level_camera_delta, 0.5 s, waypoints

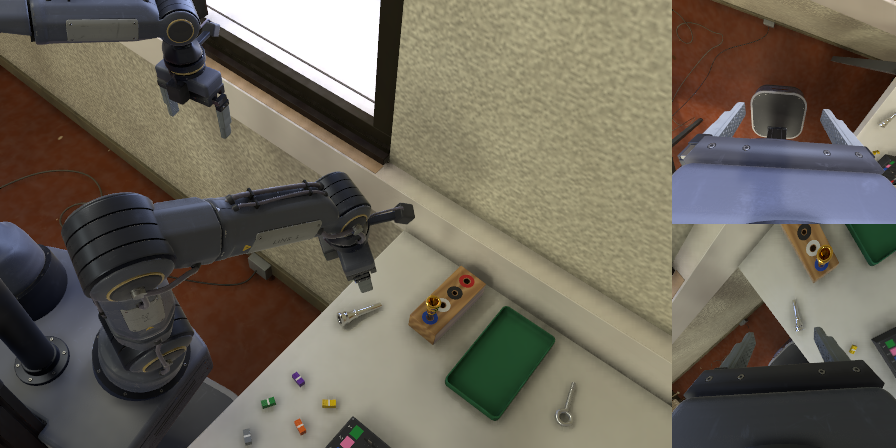R 32 903 603, 14 96 24, 28 20 -94, 85. L -258 863 892, 0 100 0, 87 0 -49, 110. Camera 1092, 0 80 60, 100 0 0

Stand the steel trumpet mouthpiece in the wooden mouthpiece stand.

R498532512532576512486 L500500500500500500500
